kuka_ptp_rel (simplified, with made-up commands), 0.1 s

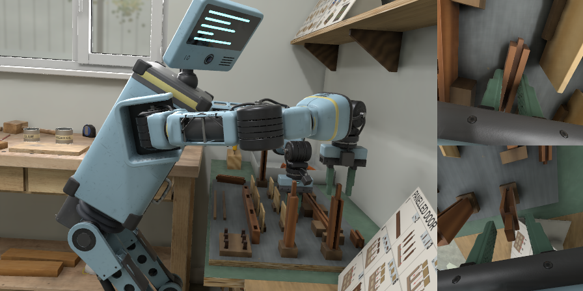R joints 130 45 -95 89 98 -94 -47, 562 -278 206, 0 0 -100, 100 1 0, 41. L joints 119 9 -105 85 -88 75 -13, 500 -9 47, 0 0 -100, -100 -1 0, 21. Torso joints 388. Base. Camera 226 -1318 504, 1 98 -18, 100 0 6

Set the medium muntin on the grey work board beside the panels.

L: PTP_REL {A1 -0.08, A2 -0.01, A3 -0.05, A4 -0.02, A5 -0.08, A6 -0.07, A7 0.01}
L: GRIP(0.0)
